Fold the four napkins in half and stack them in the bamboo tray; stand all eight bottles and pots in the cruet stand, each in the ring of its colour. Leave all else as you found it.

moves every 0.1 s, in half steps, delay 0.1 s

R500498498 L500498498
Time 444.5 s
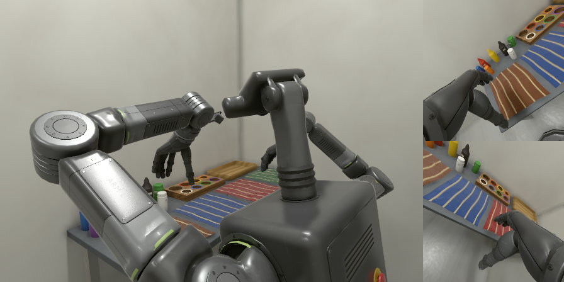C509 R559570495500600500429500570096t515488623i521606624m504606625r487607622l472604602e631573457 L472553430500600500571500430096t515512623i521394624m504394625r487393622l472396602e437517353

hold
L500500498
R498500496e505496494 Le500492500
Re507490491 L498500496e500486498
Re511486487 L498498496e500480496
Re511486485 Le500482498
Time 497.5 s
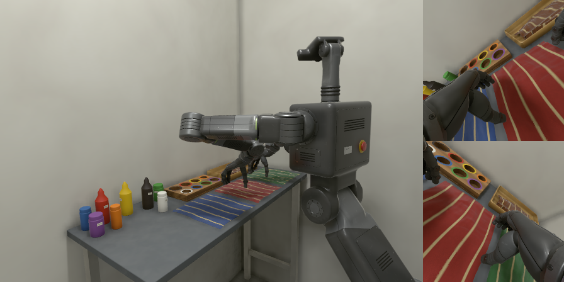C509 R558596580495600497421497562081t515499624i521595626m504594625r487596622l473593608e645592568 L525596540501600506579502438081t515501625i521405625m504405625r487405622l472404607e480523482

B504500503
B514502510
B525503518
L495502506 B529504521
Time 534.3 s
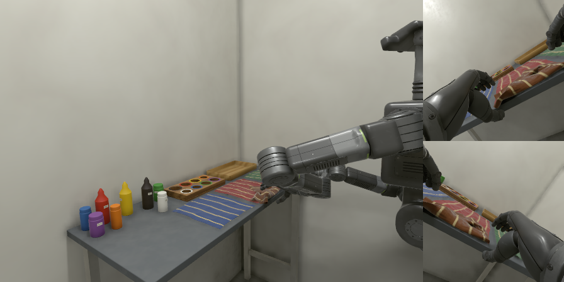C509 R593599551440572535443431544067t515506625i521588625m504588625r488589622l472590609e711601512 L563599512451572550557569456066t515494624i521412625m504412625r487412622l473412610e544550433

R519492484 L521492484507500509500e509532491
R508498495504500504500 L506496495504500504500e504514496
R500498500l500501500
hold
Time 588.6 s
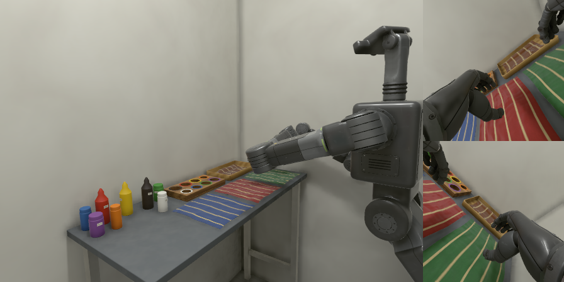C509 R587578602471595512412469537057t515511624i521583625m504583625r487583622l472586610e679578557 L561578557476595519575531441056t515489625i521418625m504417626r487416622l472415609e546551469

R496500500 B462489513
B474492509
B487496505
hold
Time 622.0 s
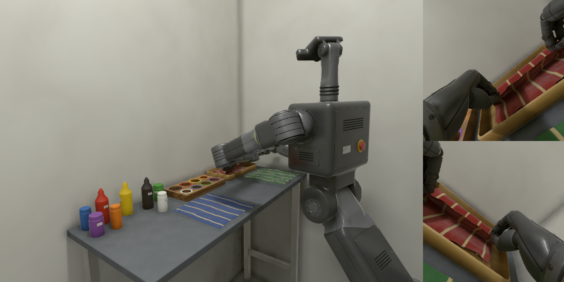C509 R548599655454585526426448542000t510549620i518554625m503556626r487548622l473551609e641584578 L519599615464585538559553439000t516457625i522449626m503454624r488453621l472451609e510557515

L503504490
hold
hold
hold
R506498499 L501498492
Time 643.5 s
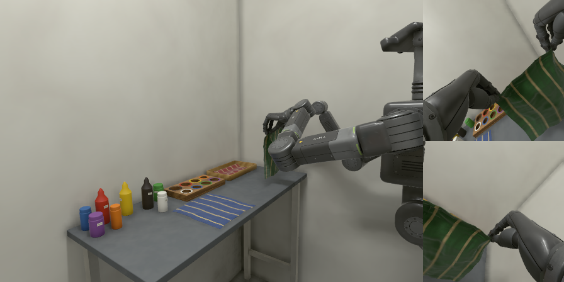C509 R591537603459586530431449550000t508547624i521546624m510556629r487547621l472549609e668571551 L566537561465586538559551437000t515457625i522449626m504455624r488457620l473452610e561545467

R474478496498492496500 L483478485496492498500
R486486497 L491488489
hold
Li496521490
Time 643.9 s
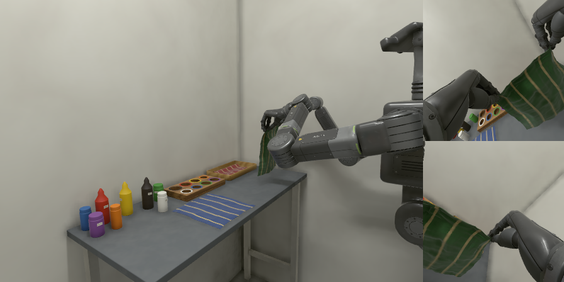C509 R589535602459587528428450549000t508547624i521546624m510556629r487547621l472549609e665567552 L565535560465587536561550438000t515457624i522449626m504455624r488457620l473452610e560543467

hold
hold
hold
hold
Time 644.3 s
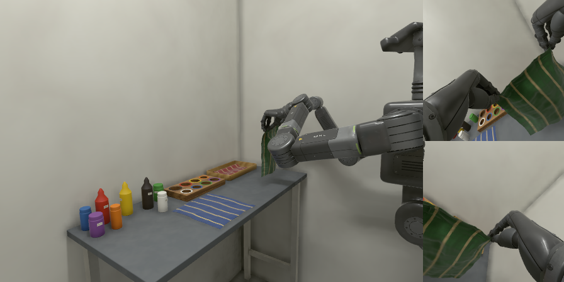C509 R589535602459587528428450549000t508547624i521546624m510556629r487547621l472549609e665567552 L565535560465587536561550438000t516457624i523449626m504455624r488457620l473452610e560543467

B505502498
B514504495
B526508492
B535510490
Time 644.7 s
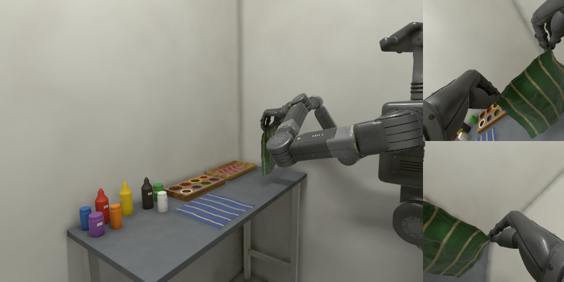C509 R587534605459586529429450550000t508547624i521546624m510556629r487547621l472549609e661567555 L562534563465586536560550437000t516457624i523449626m504455624r488457620l473452610e556543471

B543513487
L490502501 B550515485
R500500504 B554516483
B558516482
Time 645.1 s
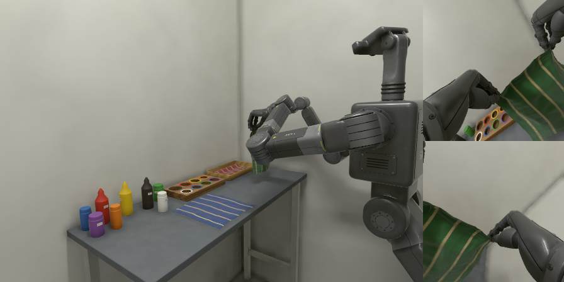C509 R574535619460587530431450553000t508547624i521546624m510556629r487547621l472549609e647567565 L547535579467587538557550435000t516457624i523449626m504455624r488457620l473452610e538543486

B558516482
B557517482
B552516483
B547514485
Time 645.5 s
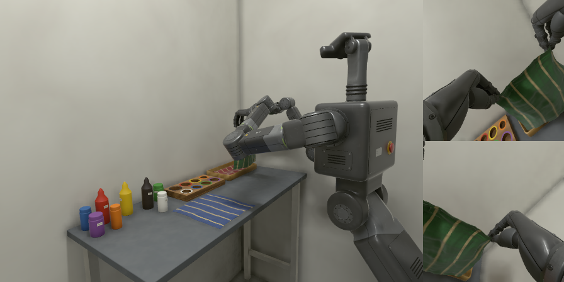C509 R561535637462587532434450556000t508547624i521546624m510556629r487547621l472549609e632567579 L532535597470587539554550432000t516457624i523450626m504455624r488457620l473452610e519543505

B540511488
B531509491
B521506493
B511504496
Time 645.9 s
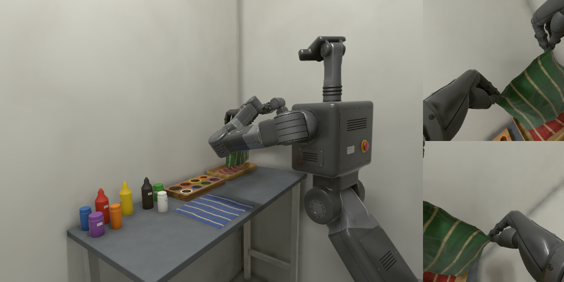C509 R554535647463587533436450558000t508547624i521546624m510556629r487547621l472549609e623567587 L524535608471587540552550430000t515457624i523450626m504455624r488457620l473452610e508543517

hold
hold
hold
hold
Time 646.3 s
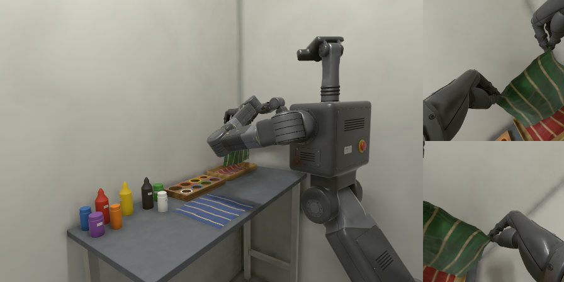C509 R554534646463587534436450558000t508548624i521546624m510556629r487547621l472549609e622567587 L525534608470587541551550430000t516457624i523449626m504455624r488457620l473452610e507543517

hold
hold
hold
hold
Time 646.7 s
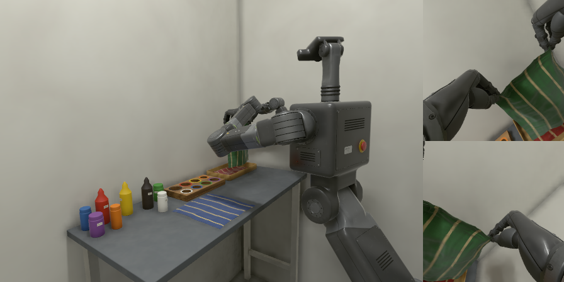C509 R554535647463587534436450558000t508548624i521546624m510556629r487547621l472549609e622567587 L524535609471587540551550430000t516457624i523449626m504455624r488457620l473452610e507543517

hold
hold
R500498498 L500498498
hold
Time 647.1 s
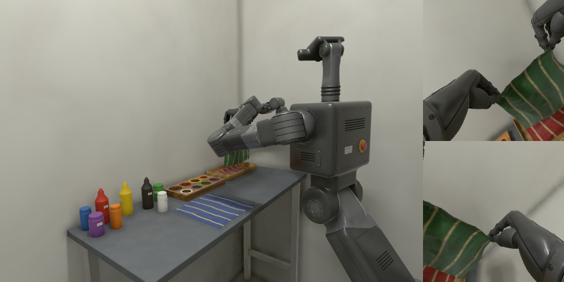C509 R554535647463587534436450558000t508548624i521546624m510556629r487547621l472549609e622567587 L524535609471587540551550430000t516457624i523449626m504455624r488457620l473452610e507543518

hold
hold
hold
hold
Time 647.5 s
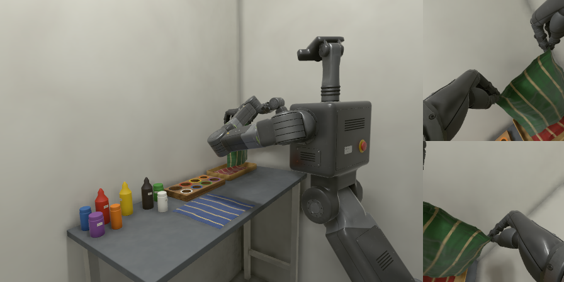C509 R554535647463587534436450558000t508548624i521546624m510556629r487547621l472549609e622567587 L524535609471587540551550430000t516457624i523450626m504455624r488457620l473452610e507543518

hold
hold
hold
hold
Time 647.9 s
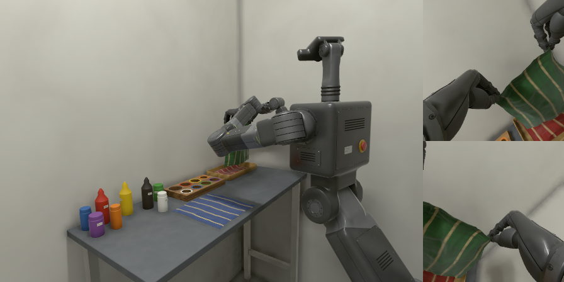C509 R554535647463587534436450558000t508548624i521546624m510556629r487547621l472549609e622567587 L524535609470587540551550430000t516457624i523450626m504455624r488457620l473452610e507543518

hold
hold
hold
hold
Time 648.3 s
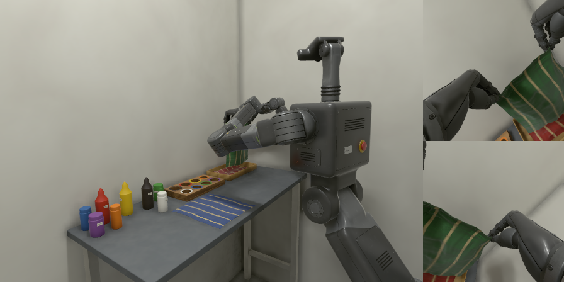C509 R554535647463587534436450558000t508548624i521546624m510556629r487547621l472549609e622567587 L524535609470587540551550430000t516457624i523450626m504455624r488457620l473452610e507543518

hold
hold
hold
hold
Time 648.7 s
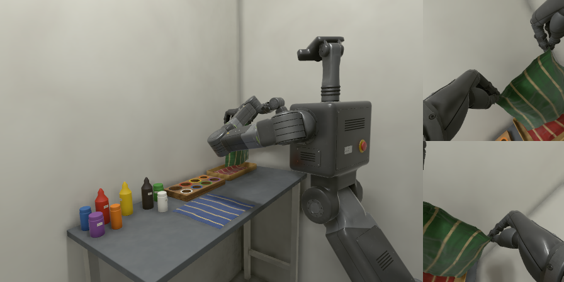C509 R554535647463587534436450558000t508548624i521546624m510556629r487547621l472549609e622567587 L524535609470587540551550430000t516457624i523450626m504455624r488457620l473452610e507543518

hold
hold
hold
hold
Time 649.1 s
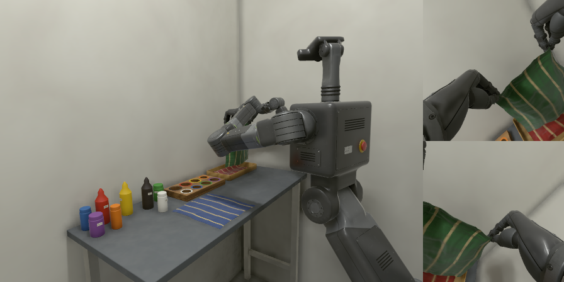C509 R554535647463587534436450558000t508548624i521546624m510556629r487547621l472549609e622567587 L524535609470587540551550430000t516457624i523450626m504455624r488457620l473452610e507543518

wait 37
R500504496 L501502490
R503510492 L503510486
R503520490e520514498 L504520482
R503524492e532514501 L504526482
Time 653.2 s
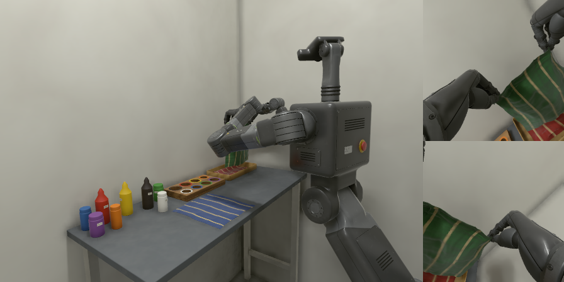C509 R554536646463587534436450558000t508548624i521546624m510556629r487547621l472549609e623569586 L525536608470587540551550430000t516457624i523450626m504455624r488457620l473452610e507545517

R503530494500502500500e532518499 L503530486
R500536498 L501532492
R500536500 L498536496
R500536500 L496536498
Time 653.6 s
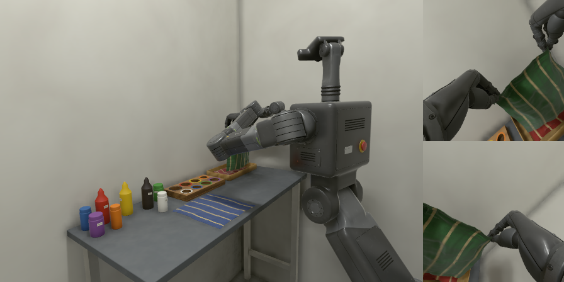C509 R554542645463587534436450559000t508548624i521546624m510556629r487547621l472549609e628572585 L526542606470587540551550430000t516457624i523449626m504455624r488457620l473452610e506549515

R498534502 L494534499
R496534504 L492532501
R491532507 L490532503
R487532511 L485532507
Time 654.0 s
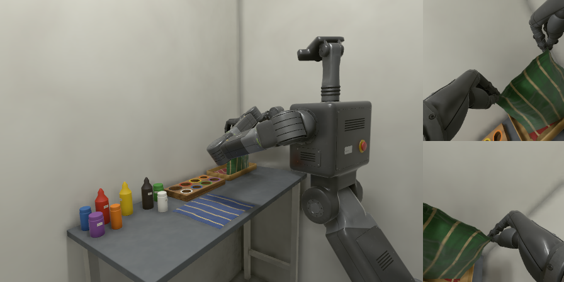C509 R553549646463587534436450559000t508548624i521546624m510556629r487547621l472549609e629576583 L525549607470587540551550430000t516457624i523449626m504455624r488457620l473452610e507553513

R485530513 L481530508
R485530513 L479528510
R485528513 L479528510
R485528513 L481526510e495504492
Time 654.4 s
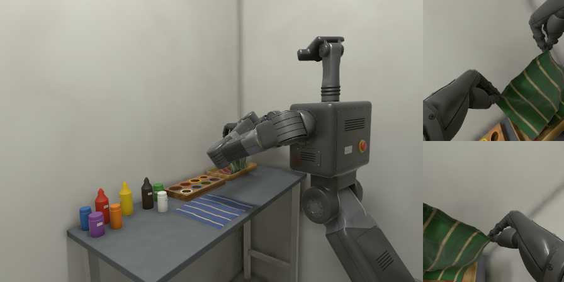C509 R550556649463587534436450559000t508548624i521546624m510556629r487547621l472549609e629577582 L521556609471587540551550430000t516457624i523449626m504455624r488457620l473452610e506556511

R485526515 L481526510
R483528515 L481526510
R483526515 L479526512
R483526515 L479526512
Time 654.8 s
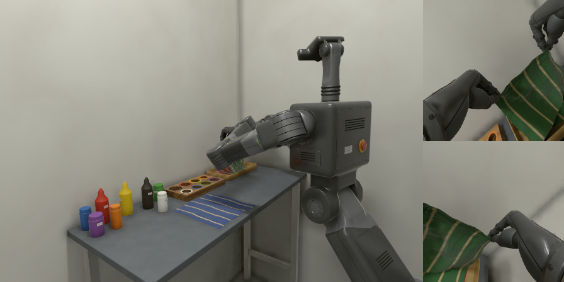C509 R547561651464587534436450559000t508548624i521546624m510556629r487547621l472549609e627577581 L518561612470587540551550430000t516457624i523449626m504455624r488457620l473452610e506557510

R483524515e502496504 L479526512
R483524515e511492511 L479524512
R485524517e509492511 L479524514
R483524517 L477524514
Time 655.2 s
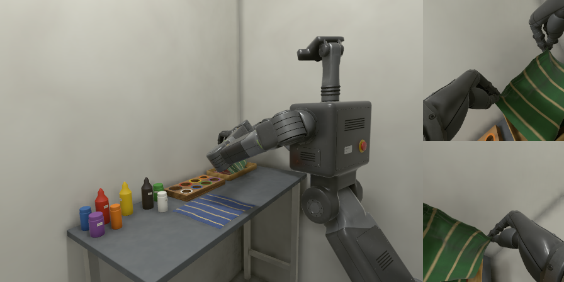C509 R543566654464587534436450559000t508548624i521546624m510556629r487547621l472549609e628576582 L514566615471587540551550430000t516457624i523449626m504455624r488457620l473452610e506558509

R481524516 L477524514
R481522516 L477522514
R480522518 L477522516
R480520518e493486509 L477520516
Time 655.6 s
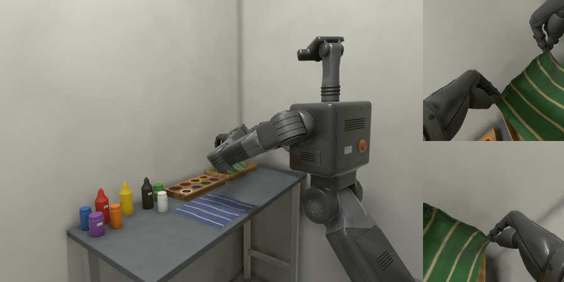C509 R538571658464587534436450559000t508548624i521546624m510556629r487547621l472549609e625575582 L510571618471587540551550430000t516457624i523449626m504455624r488457620l473452610e507559510

R478520518e499480516 L475520516
R480520520e497480516 L475518516
R480518518 L477518516
R485514517 L479514514
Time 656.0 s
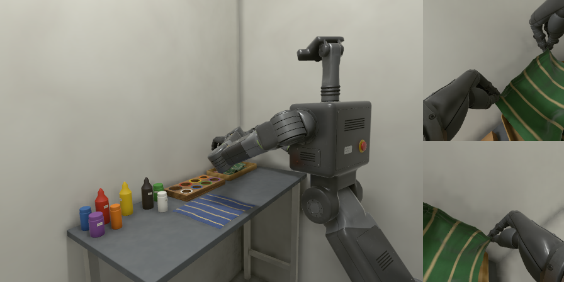C509 R534575661464587533436451559000t508548624i521546624m510556629r487547621l472549609e624572585 L505575622471587540551550430000t516457624i523449626m504455624r488457620l473452610e508559510

R487510513 L483510511
R491506509e497486508 L487506507
R497502506
hold
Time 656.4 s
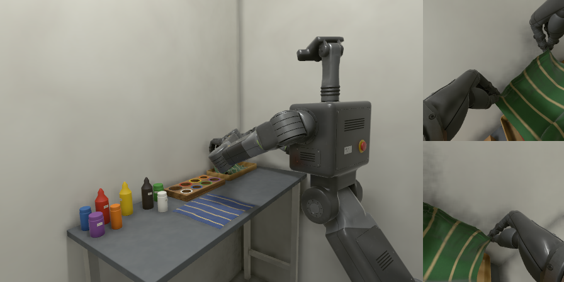C509 R531577663464587534436450559000t508548624i521546624m510556629r487547621l472549609e623570586 L503577624470587540551550430000t516457624i523449626m504455624r488457620l473452610e509559511

R504500500
L498498498
hold
hold
hold
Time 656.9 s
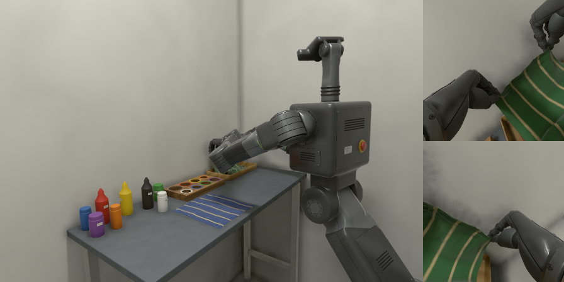C509 R531577663463587534436450559000t508548624i521546624m510556629r487547621l472549609e623570586 L502577624470587540551550430000t516457624i523449626m504455624r488457620l473452610e509559511

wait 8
R506492499 L503492494
R508486495 L507484491
R515476491 L511474487
R517470489 L513468485
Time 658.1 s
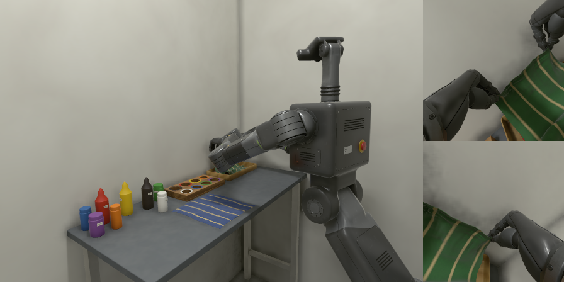C509 R532575662463587534436450559000t508548624i521546624m510556629r487547621l472549609e624570586 L504575623470587540551550430000t516457624i523449626m504455624r488457620l473452610e508558511

R519466488 L515464485e490486499
R519466488 L515464485
R521466488 L515466483
R519466486 L515468483
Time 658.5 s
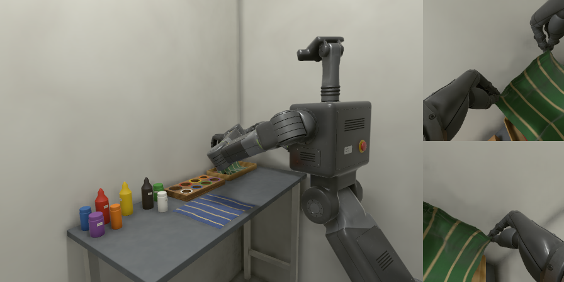C509 R535568660463587534436450559000t508548624i521546624m510556629r487547621l472549609e626570586 L507568621470587540551550430000t516457624i523449626m504455624r488457620l473452610e507556511

R519468486 L518466481
R521468486 L518466481
R521468486 L518468481
R521468486 L518468481
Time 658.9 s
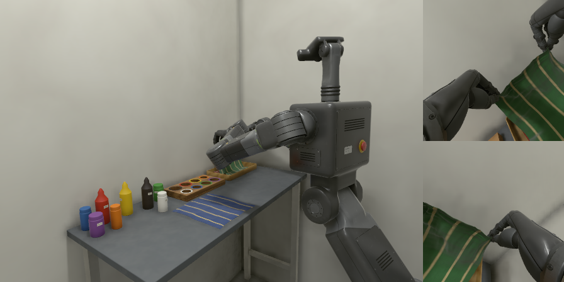C509 R539562657463587534436450559000t508548624i521546624m510556629r487547621l472549609e628570587 L511562618470587540551550430000t516457624i523449626m504455624r488457620l473452610e506555511

R519468486 L518468481
R521470486 L520470480
R521472484 L522472480
R523472484 L522472480
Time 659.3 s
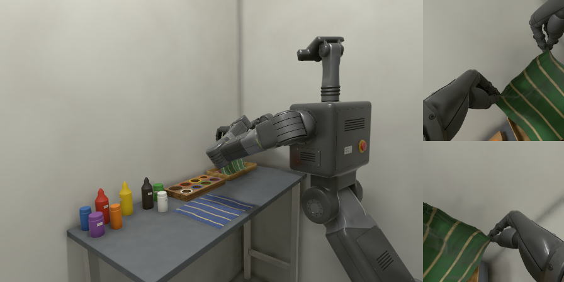C509 R542557654463587534436450559000t508548624i521546624m510556629r487547621l472549609e630570588 L514557615470587540551550430000t516457624i523449626m504455624r488457620l473452610e506554511

R523472484 L522472480e496486502
R523472484 L522472478
R521472484 L522472478
R521474484 L522472478
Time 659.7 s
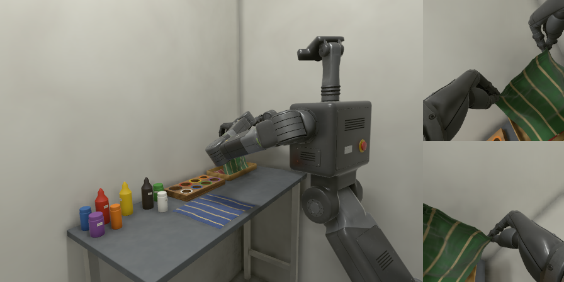C509 R546552651463587534436450559000t508548624i521546624m510556629r487547621l472549609e633570588 L518552611470587540552550430000t516457624i523449626m504455624r488457620l473452610e505552512

R523472484 L522470480
R523472484 L520470480
R521470484 L520470480
R519468486 L520468482
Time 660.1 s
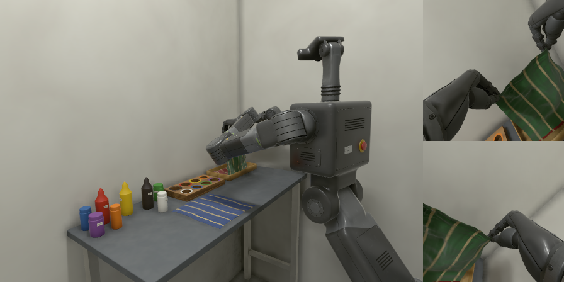C509 R550547648463587534436450559000t508548624i521546624m510556629r487547621l472549609e635569589 L523547608470587540551550430000t516457624i523449626m504455624r488457620l473452610e506550513

R519466486 L518466481
R519466486 L515466483
R519468486 L515468483
R517472487 L513472485
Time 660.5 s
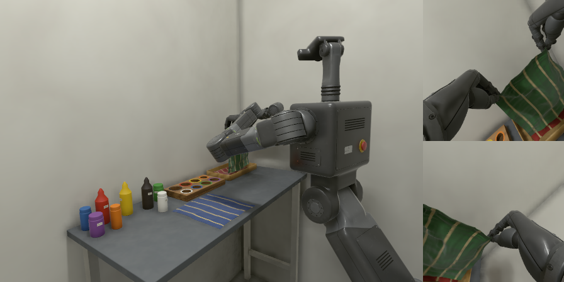C509 R553541646463587534436450559000t508548624i521546624m510556629r487547621l472549609e636567591 L526541605470587540551550430000t516456624i523449626m504455624r488457620l473452610e506548515

R513478491 L511476487
R508484495 L507482491
hold
hold
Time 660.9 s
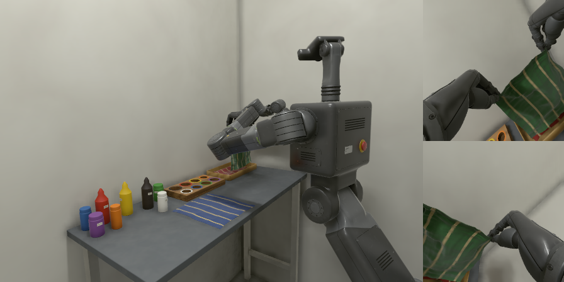C509 R555538644463587534436450559000t508548624i521546624m510556629r487547621l472549609e636566592 L528538604470587540551550430000t516456624i523449626m504455624r488457620l473452610e507546516

R502496500
hold
hold
hold
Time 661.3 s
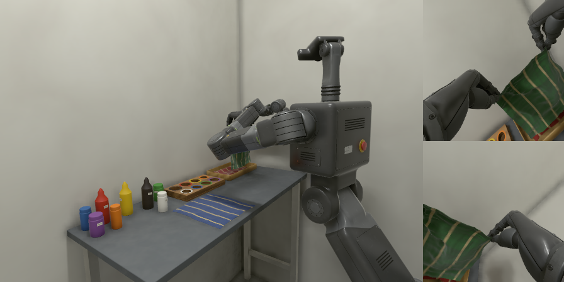C509 R555538644463587534436450559000t508548624i521546624m510556629r487547621l472549609e636566592 L528538604470587540551550430000t516456624i523449626m504455624r488457620l473452610e507546516

hold
hold
hold
hold
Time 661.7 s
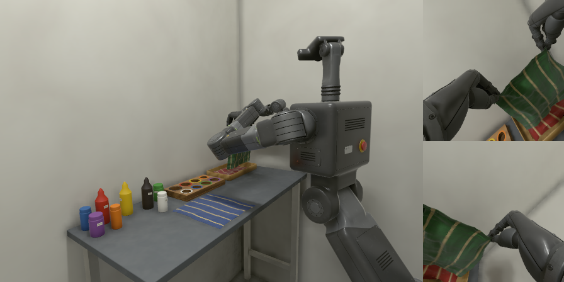C509 R555538644463587534436450559000t508548623i521546624m510556629r487547621l472549609e636566592 L528538604470587540551550430000t516456624i523449626m504455624r488457620l473452610e507546516

hold
hold
hold
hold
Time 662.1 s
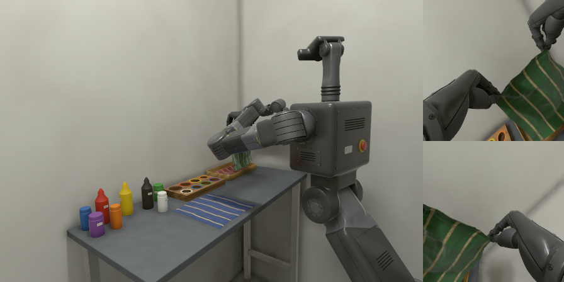C509 R555538644463587534436450559000t508548623i521546624m510556629r487547621l472549609e636566592 L528538604470587540551550430000t516456624i523449626m504455624r488457620l473452610e507546516

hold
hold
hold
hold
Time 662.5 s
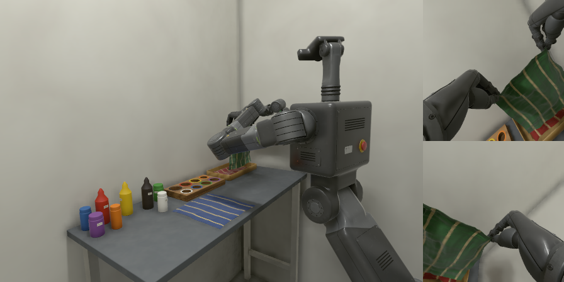C509 R555538644463587534436450559000t508548623i521546624m510556629r487547621l472549609e636566592 L528538604470587540551550430000t516456624i523449626m504455624r488457620l473452610e507546516

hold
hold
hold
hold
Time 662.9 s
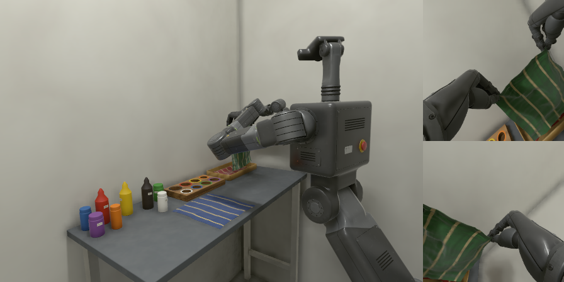C509 R555538644463587534436450559000t508548623i521546624m510556629r487547621l472549609e636566592 L528538604470587540551550430000t516456624i523449626m504455624r488457620l473452610e507546516

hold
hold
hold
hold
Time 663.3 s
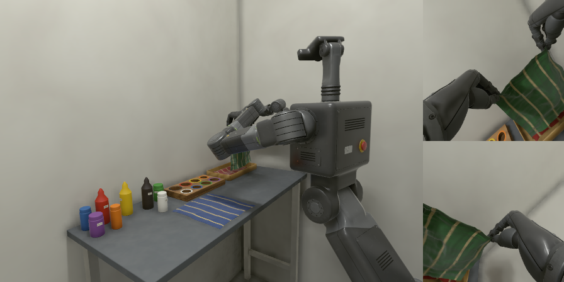C509 R555538644463587534436450559000t508548623i521546624m510556629r487547621l472549609e636566592 L528538604470587540551550430000t516456624i523449626m504455624r488457620l473452610e507546516

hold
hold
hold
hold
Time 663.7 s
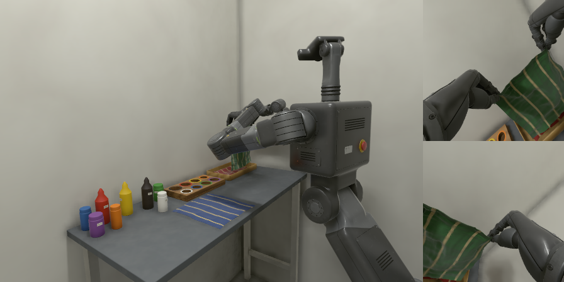C509 R555538644463587534436450559000t508548623i521546624m510556629r487547621l472549609e636566592 L528538604470587540551550430000t516456624i523448626m504455624r488457620l473452610e507546516

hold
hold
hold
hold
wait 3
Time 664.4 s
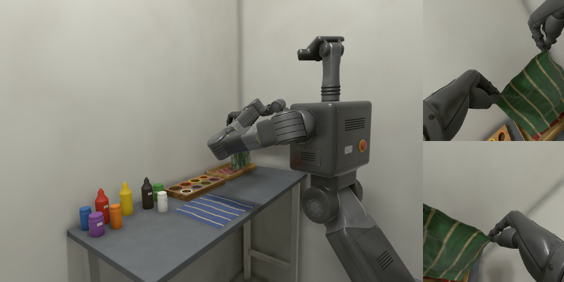C509 R555538644463587534436450559000t508548623i521546624m510556629r487547621l472549609e636566592 L528538604470587540551550430000t516456624i523448626m504455624r488457620l473452610e507546516

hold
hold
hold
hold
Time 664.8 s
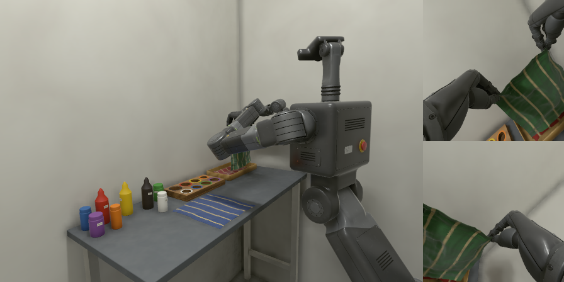C509 R555538644463587534436450559000t508548623i521546624m510556629r487547621l472549609e636566592 L528538604470587540551550430000t516456624i523448626m504455624r488457620l473452610e507546516

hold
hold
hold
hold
